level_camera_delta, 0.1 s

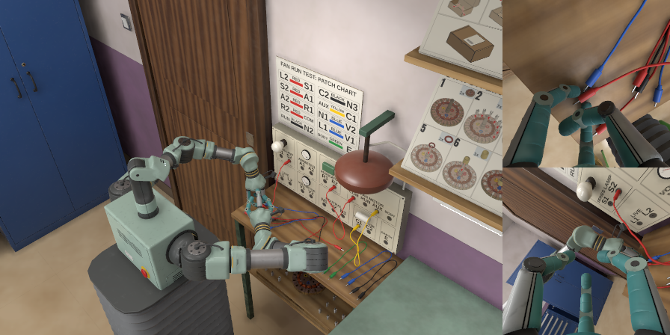R -67 1336 1463, -8 -14 99, -1 99 14, 40, tips 0 -28 147, 24 14 147, -24 14 147. L -62 1533 1637, 19 97 -17, 70 -26 -67, 28, tips 0 -28 103, 16 -10 146, -17 -9 146. Base. Camera 1551, -4 63 78, 100 7 0

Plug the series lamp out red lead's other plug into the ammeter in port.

R500500500t500500500i500499500m500500500 L500502499500500500501t500500500i501500500m501499501 B500500500
